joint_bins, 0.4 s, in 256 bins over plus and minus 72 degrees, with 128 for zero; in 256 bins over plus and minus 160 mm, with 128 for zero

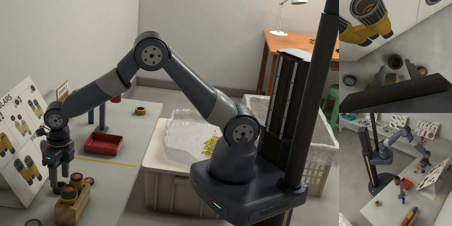R joints 26 57 67 0 57 -156, 558 -242 827, 0 0 -100, -76 -65 0, 55. Torso joints 480. Base. Camera 878 844 1579, -50 -76 -41, -85 52 8

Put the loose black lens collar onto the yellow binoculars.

128 133 128 128 122 128 127 128 128 128 128
